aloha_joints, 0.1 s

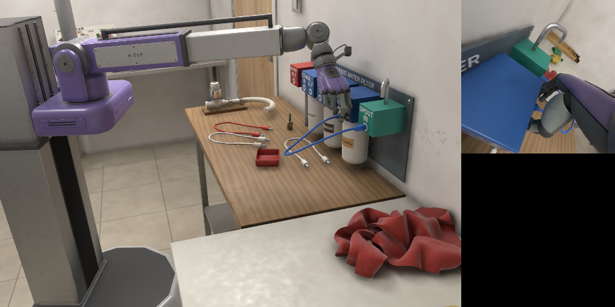R joints 4 93 254 -34 -78 75, 838 -153 993, 6 2 -100, 26 -96 0, 43, tips 15 18 122, 24 76 123, 6 77 123, -9 31 78, -19 33 70. Torso joints 660. Base. Camera 637 -1328 1415, -9 91 -41, 100 7 -6
[0.074, 1.616, 0.254, -0.596, -1.361, 1.303, 0.46, 0.015, 0.018, 0.122, 0.024, 0.076, 0.123, 0.006, 0.077, 0.123, -0.009, 0.031, 0.078, -0.019, 0.033, 0.070, 0.660, 0.000, 0.000, 0.000]

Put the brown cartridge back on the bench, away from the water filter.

[0.084, 1.630, 0.237, -0.593, -1.366, 1.286, 0.45, 0.015, 0.018, 0.122, 0.024, 0.076, 0.123, 0.006, 0.077, 0.123, -0.009, 0.031, 0.078, -0.018, 0.032, 0.071, 0.660, 0.000, 0.000, 0.000]
